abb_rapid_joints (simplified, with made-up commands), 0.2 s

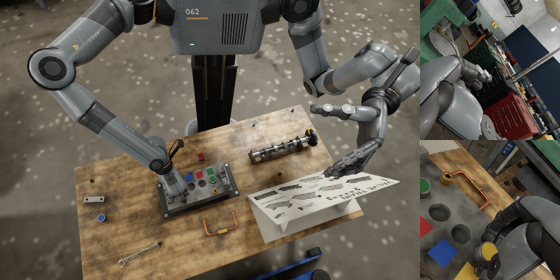R joints 76 57 -113 102 -154 25 -99, 485 -140 899, -2 -1 -100, 88 48 -2, 25, tips 17 23 124, 25 65 125, 6 64 124, -14 43 56. L joints 14 27 21 135 75 -70 79, 522 192 1411, 14 -99 -4, -99 -14 8, 96, tips 17 13 122, 29 -106 123, 6 -107 125, -18 -107 121. Torso joints 829. Base. Camera 720 -25 1819, -43 0 -90, 1 100 0
T_ROB_R: MoveAbsJ [76.3,56.6,-112.9,101.7,-153.8,25.1,-99.5], v10, fine, tool0;
T_ROB_R: g_MoveTo 25.5;
T_ROB_R: Set_thumb [16.8,22.7,123.8];
T_ROB_R: Set_index [25.2,65.4,124.9];
T_ROB_R: Set_middle [5.6,63.9,123.9];
T_ROB_R: Set_ring [-13.5,42.6,56.3];
T_ROB_L: MoveAbsJ [14.2,27.2,20.9,135.5,74.7,-69.6,78.7], v10, fine, tool0;
T_ROB_L: g_MoveTo 96.0;
T_ROB_L: Set_thumb [16.8,12.6,122.0];
T_ROB_L: Set_index [29.1,-106.0,123.5];
T_ROB_L: Set_middle [5.6,-106.9,124.6];
T_ROB_L: Set_ring [-18.0,-107.0,121.0];
Set_torso [829.3];
Set_base [0.0,0.0,0.0];

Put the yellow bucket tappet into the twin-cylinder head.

T_ROB_R: MoveAbsJ [76.5,56.3,-113.1,101.4,-153.4,24.9,-99.6], v10, fine, tool0;
T_ROB_R: g_MoveTo 31.6;
T_ROB_R: Set_thumb [16.8,19.2,123.8];
T_ROB_R: Set_index [25.7,70.4,124.9];
T_ROB_R: Set_middle [5.6,70.4,124.9];
T_ROB_R: Set_ring [-13.3,41.9,56.9];
T_ROB_L: MoveAbsJ [14.2,27.2,20.9,135.4,74.7,-69.6,78.7], v10, fine, tool0;
Set_base [0.1,0.0,0.0];
